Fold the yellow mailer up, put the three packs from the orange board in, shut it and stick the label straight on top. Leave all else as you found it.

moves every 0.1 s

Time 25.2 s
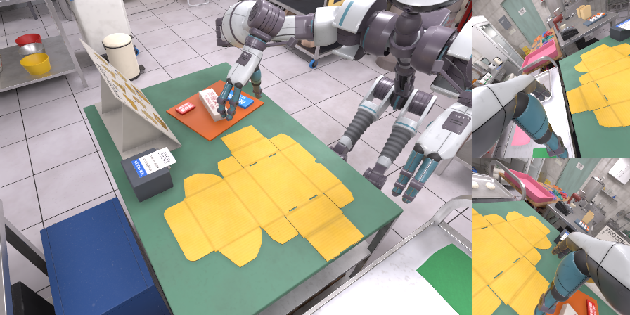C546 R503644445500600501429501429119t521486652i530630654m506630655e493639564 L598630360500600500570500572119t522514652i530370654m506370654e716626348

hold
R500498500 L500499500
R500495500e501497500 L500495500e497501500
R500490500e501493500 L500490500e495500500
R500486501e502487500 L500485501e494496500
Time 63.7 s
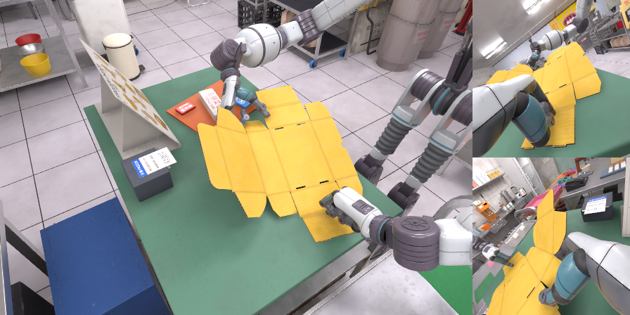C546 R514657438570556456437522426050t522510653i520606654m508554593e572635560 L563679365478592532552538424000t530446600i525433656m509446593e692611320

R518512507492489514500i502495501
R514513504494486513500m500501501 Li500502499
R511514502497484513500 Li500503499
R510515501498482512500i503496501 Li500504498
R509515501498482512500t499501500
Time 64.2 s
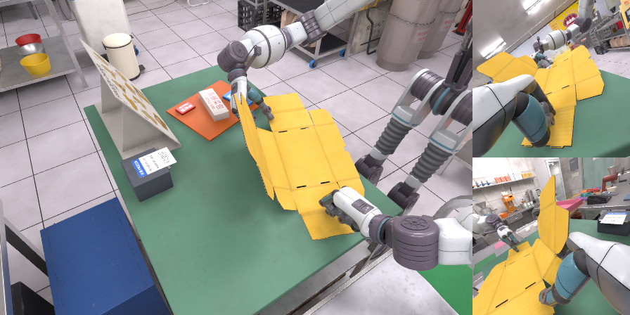C546 R519662442563570466452500412049t522510653i521604654m509555593e575636563 L563679365478592532552539424000t530446600i525432656m509446593e691611320

R507515499499482512500 Li500505498
R506513498501483512500i502499501 Li500506498
R504511497503485510500m500499500
R503509497503489507500i501501500 Li501507497
R500505496502496501500i501502500 Li501508497
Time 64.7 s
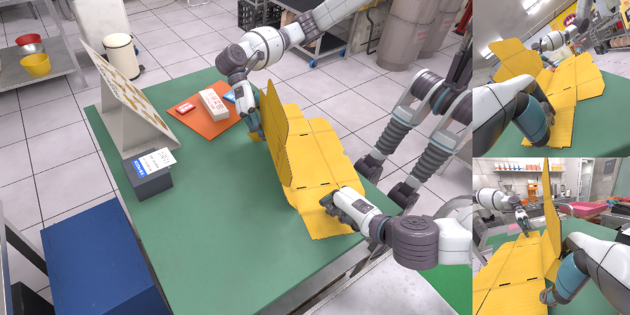C546 R522667444556581482475495403047t521511653i522602655m509554593e572635560 L563679365478592532552539424000t530446600i525433656m509446593e691611320

R498503495501503496500i501503500
R495501495500509492500i501503500 Li501509497
R493500495499512489500i500503499m500501500 Li501510496
R492500494499513488500i500502499e505503504
R491500493500514488500 Li502511496
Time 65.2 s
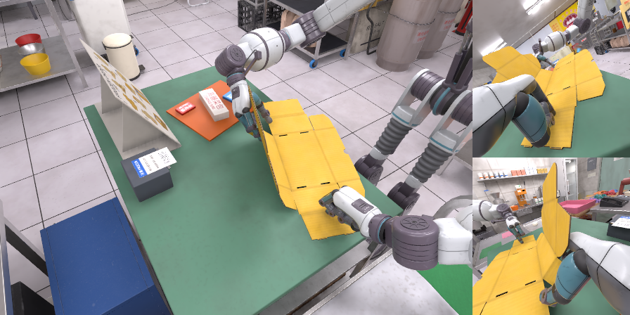C546 R520665442563573472460499408049t521511653i522606654m509554592e574636561 L563679365478592532552539424000t530446600i525434655m509446593e691611320

R489501493502514488500 Li502512496
R488501492503514487500t500499500 Li502512495
R486503492504514487500
R484505493504513487500i499499500 Li502513495
R482508495506510486500 Li502513495
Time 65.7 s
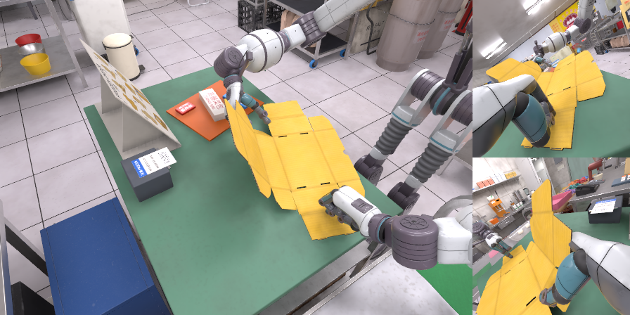C546 R514664439569559458440514421050t521510653i522606654m509555593e574637560 L563679365478592532552539424000t530446600i525435655m509446593e691611320

R480512498508507487500
R478518507508503492500 Li502514495
R480523517506498498500
R483523519504495501500
R487519516504495501500 Li502514494
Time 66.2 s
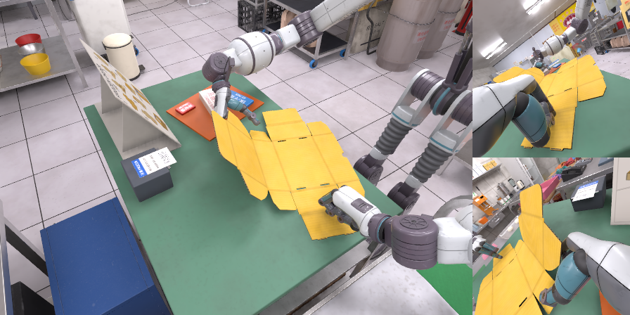C546 R506671445575554461440529426050t521510653i521605654m509555593e569634556 L563679366478592532552539424000t530446600i525435655m509446593e691611320

R491512508
Li503515494
R499503498
hold
Li502515494
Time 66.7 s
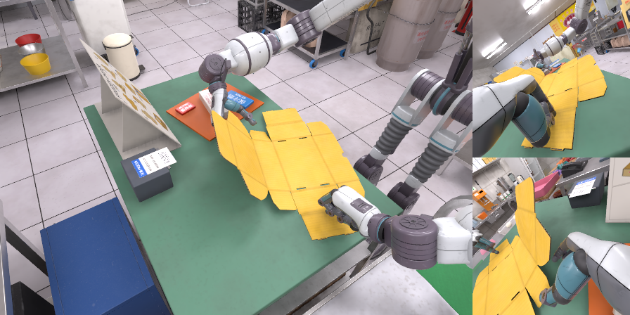C546 R504675449575555465442531425050t521510653i521605654m509555593e568633555 L562679366478592532552539424000t530446600i526436655m509446593e691611320

Li502516494
hold
R499501497
Li502516493
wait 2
R498501503500504498500
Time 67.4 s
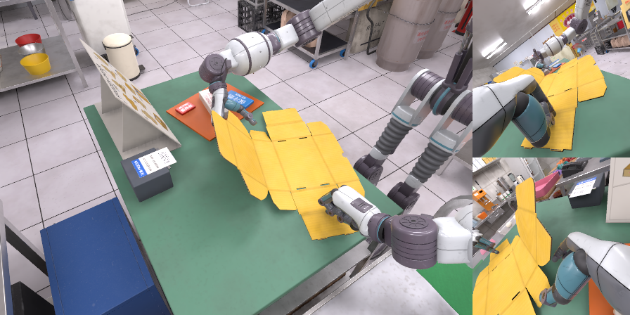C546 R504675448575555465442531425050t521510653i521605654m509555593e568633555 L563679366478592532552539424000t530446600i525436655m509446593e691611320

R498500510501508496500 Li503516493
R498498518501513494500
R497496521501516492500 Li503517493
R497497523501518491500 Li504521491
R497497524501518491500
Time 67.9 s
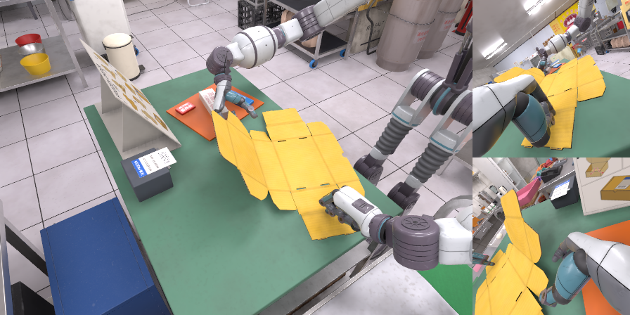C546 R504673456572549450431538438050t521510653i521605654m509555593e575633568 L563679365478592532552539424000t530446600i525433656m509446593e692611320

R503495525502516493500 Li504523491
R510490523504514497500
R522484517508508505500 Li503524490
R532482510511502512500e511466546 Li505526489
R539482505512498514500
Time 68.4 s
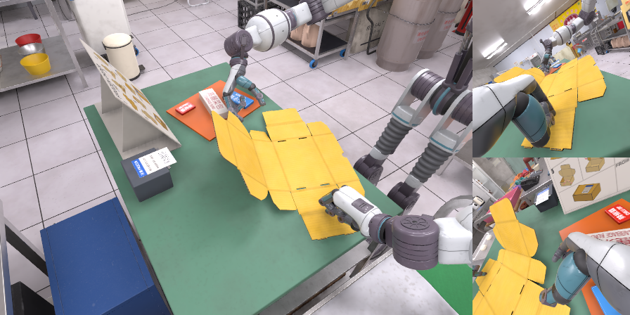C546 R512666468558556440418541459050t521510653i521605654m509555593e585623591 L563679366478592532552539424000t530446600i525434655m509446593e691611320

R542485502513497514500 Li506527489
R546492496514497512500
R551501488516497509500 Li505525490
R553507483516497507500 Li505526489
R549511482516498506500
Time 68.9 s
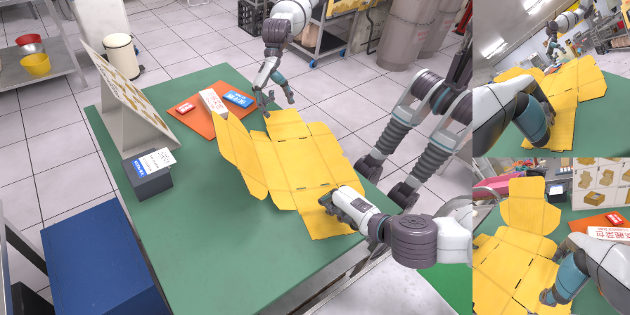C546 R537664466546580461413534465050t521510653i521605654m509555593e586612600 L562679366478592532552539424000t530446600i525437654m509446593e691611320

R533519486511499504500 Li506526489
R515525491506499502500
R504526496 Li506526488
R499521498 Li506527488
R499518498
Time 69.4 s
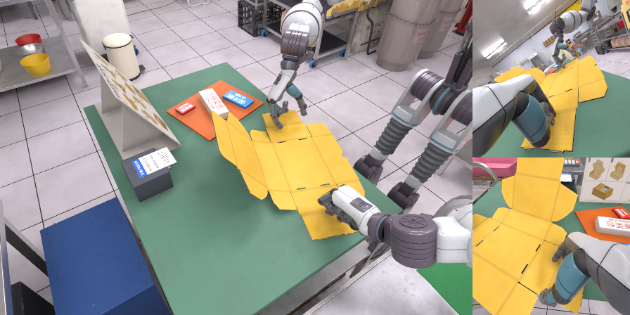C546 R547674464543585470412534468050t521510653i521605654m509555593e588619596 L562679366478592532553539424000t530446600i525438654m509446593e691611320

R499517497
R501516497i500503501 Li506526488
Ri499506501
Ri498508501
Ri498510501 Li506528486
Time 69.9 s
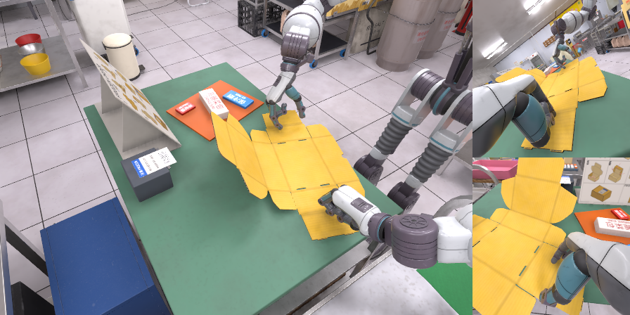C546 R546675463540586469410530468047t521510653i523599654m509555593e589620596 L562679366478592532553539424000t530446600i525437655m509446593e691611320

R503514498i498511501
R502516498501498498500i498513500 L503522495i507530486
R501519498500497500500i498514500 L502521496i507529486
R494519496500496501500i497516499 L502520497i507530485
R487519493500494500500i497519499 L501519498i507531484
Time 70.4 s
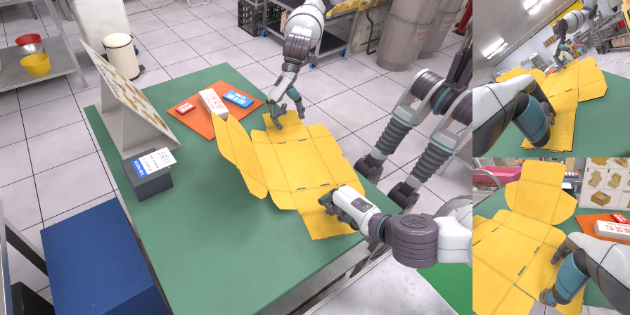C546 R545676463535588468410523464044t521510653i523595655m509555593e591619598 L562679366477592532553539425000t530446600i525437655m509446593e691611320

R481518490500493500500i497523499 L502519498
R479516489500493500500i496531500 L502519498i507530484
R478516489500493500500i496537499 L503519497i507529484
R477516489501493500500i495540498 L503519496
R477516489501494499500i495543497 L504519494i506522487
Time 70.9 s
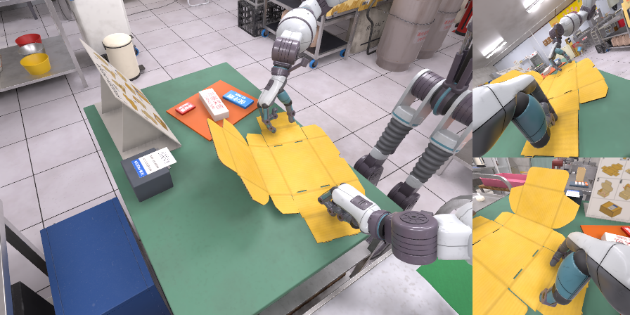C546 R536677459534589470414517452042t521510653i524589654m509555593e586620593 L562678366478593531553538424000t530447600i527449650m509446593e691610320

R477516489502494498500i494545496 L504519493i505520488
R477516489502494497500i494546494 L504519492i505519489
R477518488503494497500i493545492 L504519492i505518490
R478519488504495497500i493541491 L504519493i504517491
R480519490504496497500i492536491 L503519494t500498499i504516491
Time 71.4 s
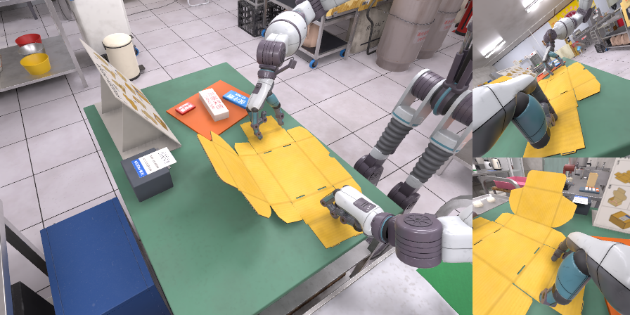C546 R526677454536589473420514442052t521510653i524610654m509555593e579622586 L564678364478593530553537424000t530448601i527448651m509446593e692610319

R485519494504497496500 Li504515492
Ri491523493 L500518497i504516492
Ri491514495 Li503514493
Ri491505497 Li503513494
Ri491498499 Li503513494
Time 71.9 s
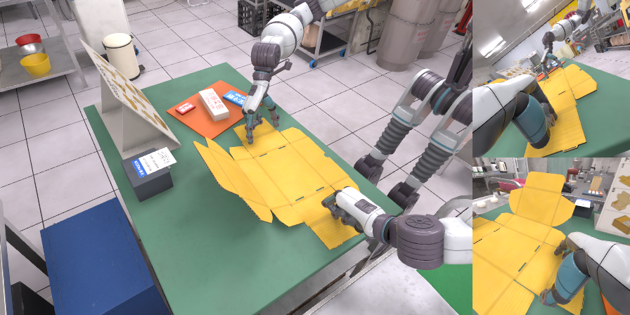C546 R523677453535590473422512439062t521510653i522630651m509555593e578623585 L564678364479593530553537424000t529447600i527446652m509446593e692610319

R497516499i492493500 Li503513494
Ri493489501
Ri494486502 Li503513494
Ri494483502
Ri495479502 Li502512494
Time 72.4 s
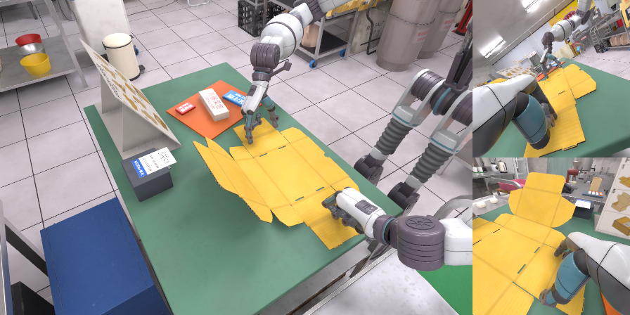C546 R522677452535590473422511439060t521510653i521625652m509555593e578623584 L565679363479593530553537424000t529448601i527445652m509446593e693610319

Ri495476502 Lt500498499i502511495
Ri496473502 Li502510495
Ri497470502 Lt500498499i500507497
Ri498468501
Ri499468500 Li500506497
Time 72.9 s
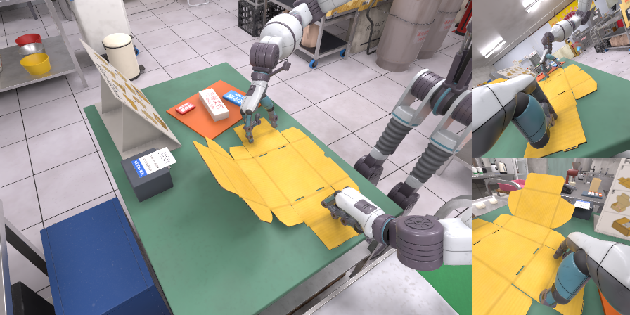C546 R521677452534590472421511439055t521510653i520615654m509555593e578623584 L564678363479593530553537424000t529447600i527445652m509446593e693610319

Ri499470499 Li501506497
Ri500474499 L498516499
L498507499
Ri499487500 L498497500i500506497e501493496
Ri498492500 L496488509496498499500i501506497
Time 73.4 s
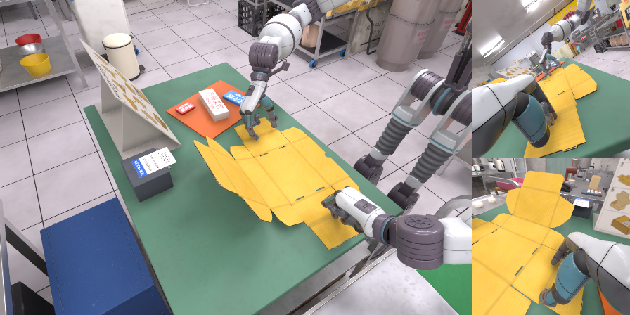C546 R521677452535590473421513440044t521510653i522594654m509555593e577623584 L564678364479593530553536423000t529446600i527444652m509446593e693609318

Ri498496501 L492480521493496500500
Ri497500501 L490484536490494500500i499497502
Ri497503501 L487493546488492499500i499494503
Ri497504500 L483499552489493500500e474488497
Ri497505500 L480500554491494500500i500498501
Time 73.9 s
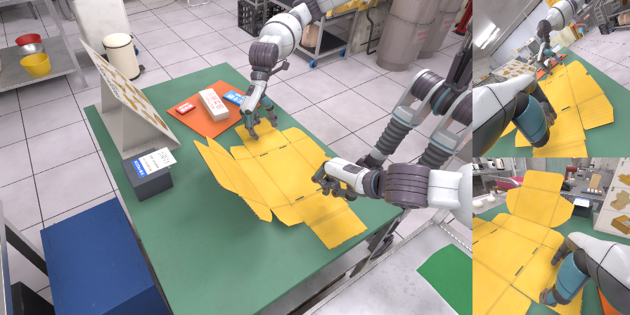C546 R521677453536590474421514440044t521510653i521595655m509555593e577623584 L560672379478597513561524424000t529445600i526444652m509446593e686601315

Ri497507500 L478502554495496500500
Ri497509500 L476504553i500499500
Ri497511500 L478508546i500499500
Ri497513500 L482511537
R504511501i497514500 L488516523i499499500
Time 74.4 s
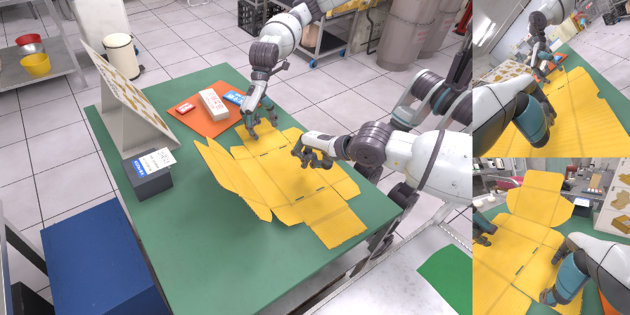C546 R521677453536590474421514440045t521510653i521597654m509555593e577623584 L549673406477597506564519426000t529446600i526441653m509446593e669608322

R503500501i497515500 L494519510e492509507
R500488500503500495500i497516500 L498521501500500500500
R494475499501500494500i498513500 L500521499
R483473500499500491500i501499500 L500519502i500498501
R470484501497500485500i502493500 L500523504
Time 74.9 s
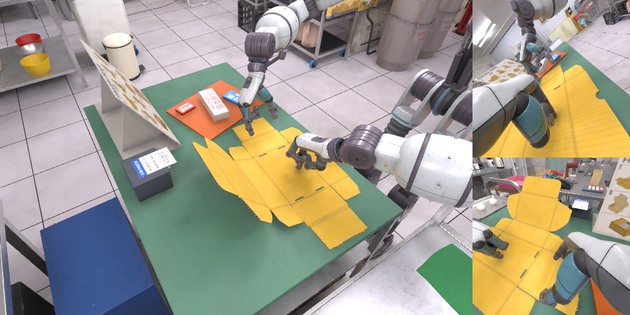C546 R520667453542587474422520440054t521510653i519614654m509555593e573619583 L547678409476597506564520426000t529446600i526442653m509446593e667611325

R460492500494500481500i502492500 L499524505
R455493499493500480500
R456495498493501481500
R460500495494501482500 Li499493502
R464509492494502482500 Li499492503
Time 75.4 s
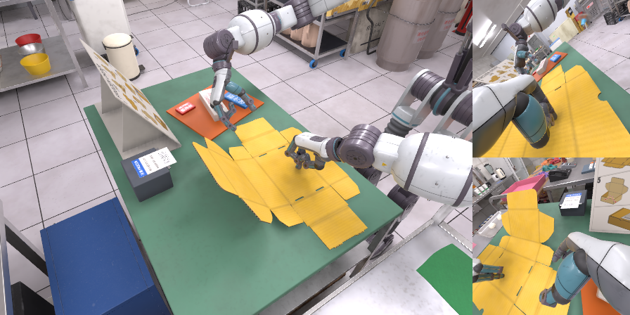C546 R500662452568564464432537437050t521510653i521606654m509555593e564622567 L546678410476597506564521426000t529447600i527445652m509446593e666611325

R466517489493503482500
R472521489494503484500
R478518491496502488500 Li499492503
R485512494498502493500 Li498491503
Li498488504
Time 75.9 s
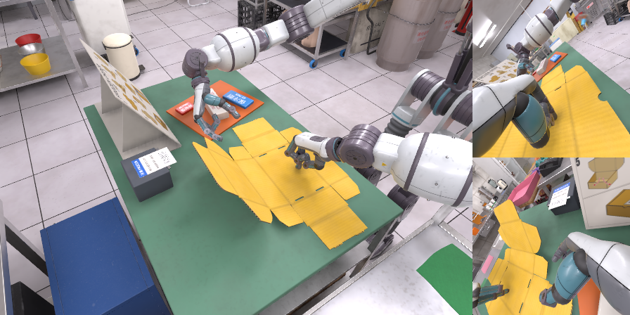C546 R488668448580541456440547435050t521510653i521606654m509555593e558626548 L546678410476597506564521426000t529446600i527446652m509446593e666611325

L503525502i498487504
Li498486504
R497503500500500500500 Li498486504
R497503500
R496503498
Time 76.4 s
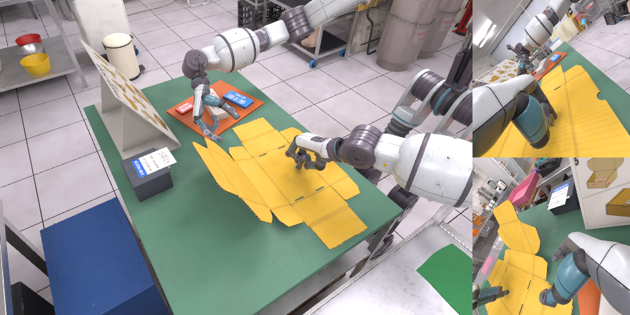C546 R489668447579541455439547436050t521510653i521606654m509555593e558626547 L546678409476597506564521426000t529447600i526444652m509446593e667611325

R493505488 Li498487504
R491508477500499499500
R496509469 Li498485504
R503509466500499500500 L502525503i497483505
R510507468
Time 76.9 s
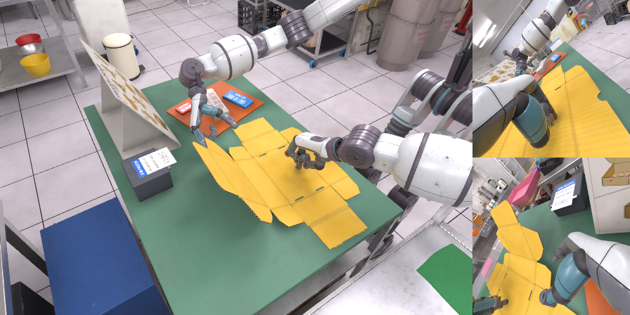C546 R488671436580541456441547435050t521510653i521606654m509555593e555627537 L546678409476597506564521426000t529446600i526444652m509446593e666611325

R513504472 Li497482505
R515501478 Li497482505
R515497484 Li497481505
R515493491
R516490498
